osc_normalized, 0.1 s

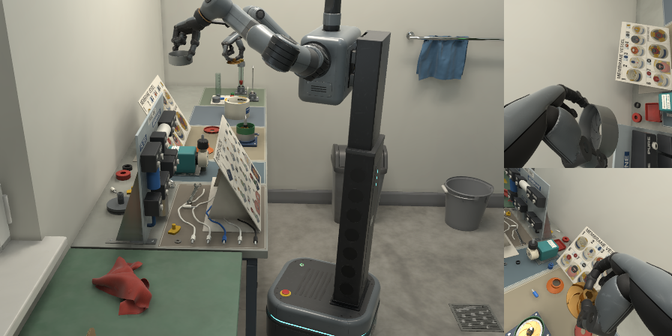R 536 -200 368, -13 12 -98, 71 70 -1, 6, tips 18 29 108, 25 59 110, 6 45 63, -14 43 56. L 496 337 514, 22 37 -91, -92 38 -7, 51, tips 17 -2 124, 28 -95 125, 6 -45 63, -14 -43 56. Base. Camera -447 2034 949, 34 -85 -41, -93 -37 1

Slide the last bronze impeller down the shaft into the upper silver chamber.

[0.000, 0.000, 0.000, 0.000, 0.000, 0.000, 1.00, 0.000, 0.000, 0.000, 0.000, 0.000, 0.000, 0.000, 0.000, 0.000, 0.000, 0.000, 0.000, 0.000, 0.000, 0.000, 0.000, 0.000, 0.000, 0.25, 0.000, 0.000, 0.000, 0.000, 0.000, 0.000, 0.000, 0.000, 0.000, 0.000, 0.000, 0.000, -0.004, 0.000, -0.002]
